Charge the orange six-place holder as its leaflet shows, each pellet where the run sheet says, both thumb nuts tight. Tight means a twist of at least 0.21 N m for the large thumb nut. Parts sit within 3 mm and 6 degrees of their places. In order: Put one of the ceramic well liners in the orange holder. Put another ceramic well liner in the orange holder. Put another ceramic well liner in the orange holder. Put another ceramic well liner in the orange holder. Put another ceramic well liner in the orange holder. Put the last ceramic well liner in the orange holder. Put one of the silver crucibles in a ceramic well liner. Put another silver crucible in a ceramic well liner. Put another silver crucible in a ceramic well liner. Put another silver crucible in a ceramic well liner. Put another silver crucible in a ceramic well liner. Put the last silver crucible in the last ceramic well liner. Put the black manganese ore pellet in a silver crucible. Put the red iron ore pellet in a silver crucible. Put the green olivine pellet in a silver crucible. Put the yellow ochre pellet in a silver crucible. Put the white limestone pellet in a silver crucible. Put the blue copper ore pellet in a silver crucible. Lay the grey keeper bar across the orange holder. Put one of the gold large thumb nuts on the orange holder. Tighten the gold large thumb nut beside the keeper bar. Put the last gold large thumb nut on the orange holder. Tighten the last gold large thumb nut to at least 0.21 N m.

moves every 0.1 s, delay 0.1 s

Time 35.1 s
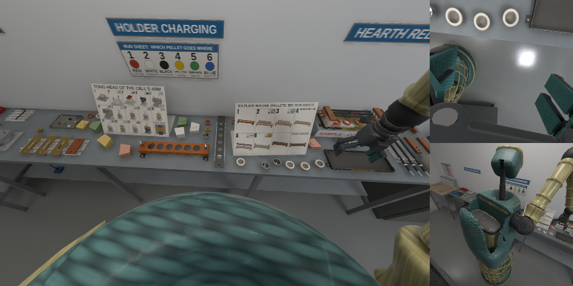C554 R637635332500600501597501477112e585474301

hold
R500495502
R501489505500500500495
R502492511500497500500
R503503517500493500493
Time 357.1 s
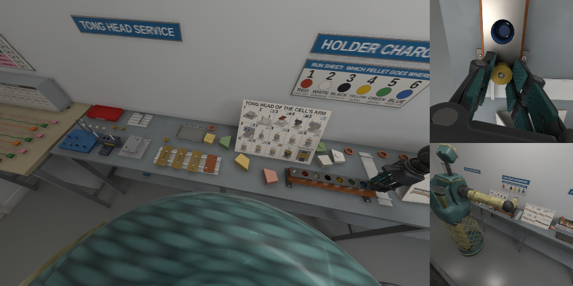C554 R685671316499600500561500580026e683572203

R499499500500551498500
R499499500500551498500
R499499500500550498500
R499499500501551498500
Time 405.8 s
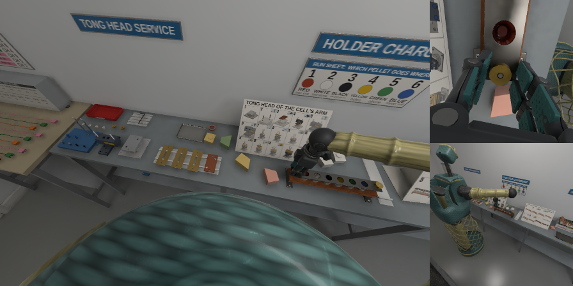C554 R597669333500600500461500408038e679564261

R499500501500483501500e500500500
R500500500500470501500
R500500499500458501500e500499499
R499499500500451501500
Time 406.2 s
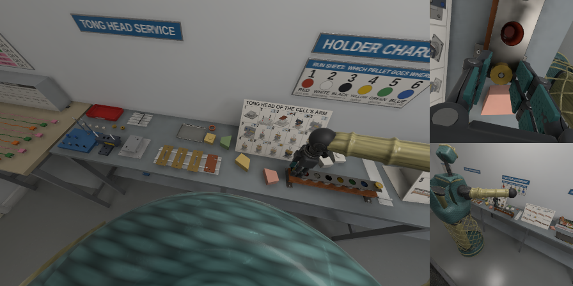C554 R597670333500600500493500400038e679564261

R499499500499449500500
R500499500499449500500e499494503
R500500500499448501500
R500500500499449501500e500496501
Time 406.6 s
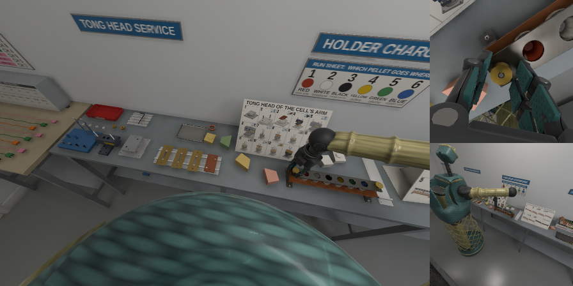C554 R597669333500600500557500418038e679562262

R499499500500448501500
R499500500500448501500e499497501
R499500500499448501500
R499499500499448501500
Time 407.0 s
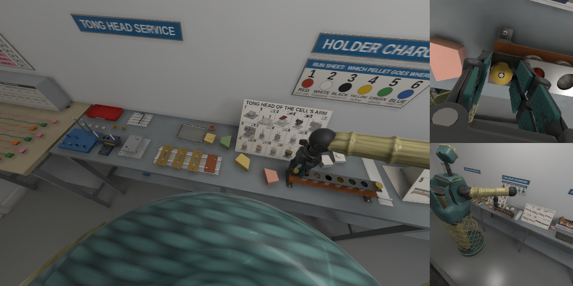C554 R597670333500600500600500490038e678560263

R500499501500448501500e498494503
R500500500500449500500
R500499500500449500500e498496503
R499499500499448501500
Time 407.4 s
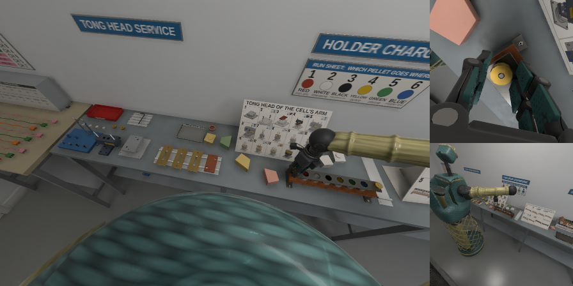C554 R597670333500600500578500563038e677557264

R499500499499449501500e499496501
R500500500500448501500
R500499500500448501500e498495502
R500499500499448500500e498494504
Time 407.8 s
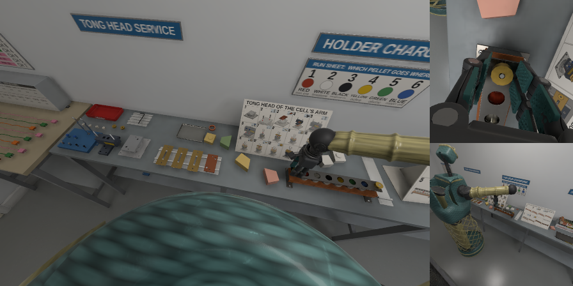C554 R597670333500600500521500598038e677555265

R499500500499448500500
R499500500499449501500e498495503
R500499500499449501500
R500499500500451501500e498495502
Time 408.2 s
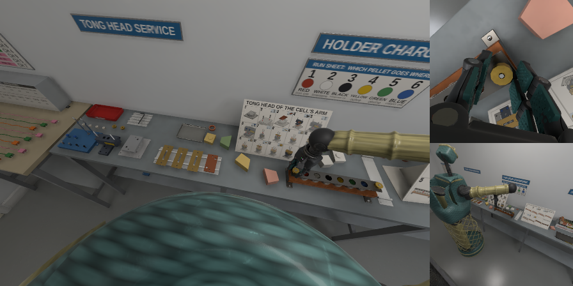C554 R597670333500600500438500579038e676552266

R499499500500459501500
R499500500499471500500e500498501
R499500500500486500500
R500500500500496500500
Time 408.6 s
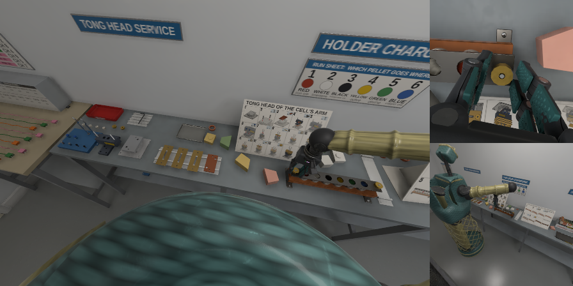C554 R597670333500600500407500537038e675551267

hold
hold
R499500500500500500484
hold
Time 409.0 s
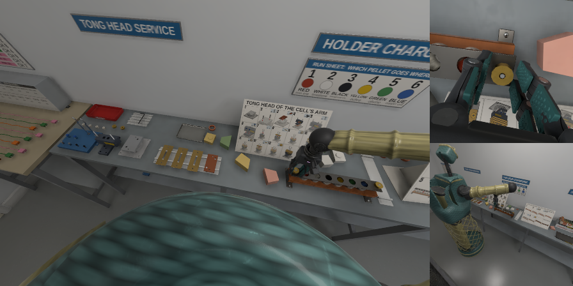C554 R597670333500600500407500535038e675551267

hold
hold
R500499500500505500500
R500499500500517500500
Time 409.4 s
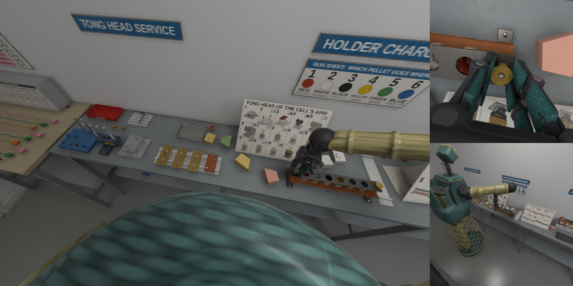C554 R597670333500600500407500536026e675551267

R500499500500531499500
R500499500500542499500e502505498
R500499500501549499500
R500499499501552498500e502507497
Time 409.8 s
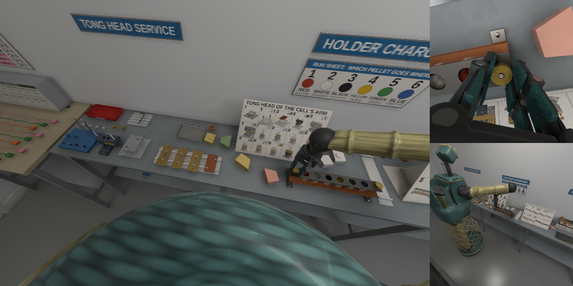C554 R597670333499600500435500576026e676553266

R500500499500552498500
R500500500500552499500e502507497
R500500500500552499500
R500500499501551499500e502507496
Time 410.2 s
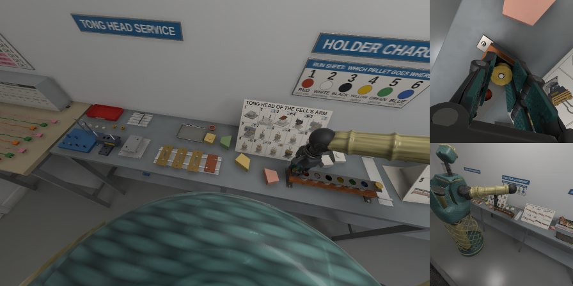C554 R597670333499600500508500600026e677555265

R500500499501551498500
R500500499500551498500e502506498
R500500500500551499500
R500500499501552499500e501506498
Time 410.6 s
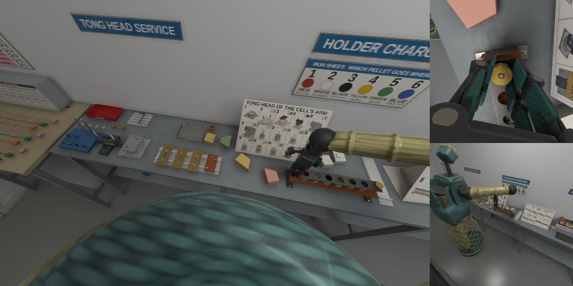C554 R597670333500600500576500565026e678557264

R500500499501552499500
R499500499500551499500e502507497
R499500499500552499500
R499500499500552499500e501507498
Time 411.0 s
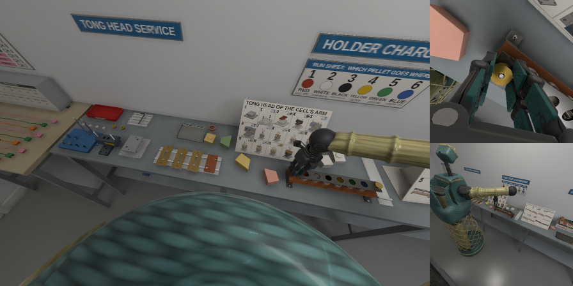C554 R597670333499600500600501494025e678560262

R499500499500551498500
R499500499500552498500e501504500
R499500499500552499500
R499500499500551499500e502506497
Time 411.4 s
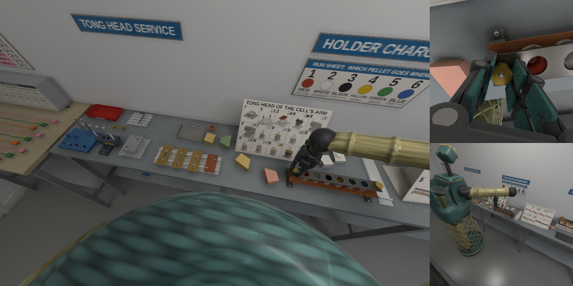C554 R597670333500600500566500425025e679563262

R499500499500551499500
R499500499500552499500
R499500499500549499500e501506498
R499500499500541499500
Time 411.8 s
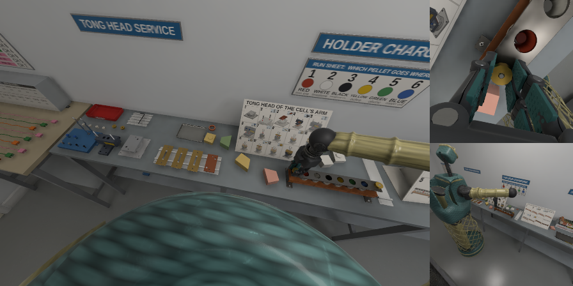C554 R597670333500600500505500400025e679564261

R499500499500529499512
R499500499500514499500
hold
hold
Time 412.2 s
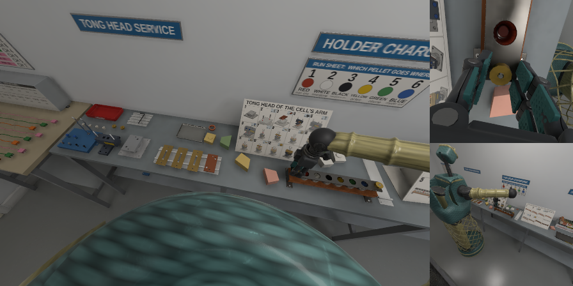C554 R597670333500600500462500408038e679565261

R499499501500495500500
R500500500500483500500
R500500500500470501500e500500499
R499500500500458501500
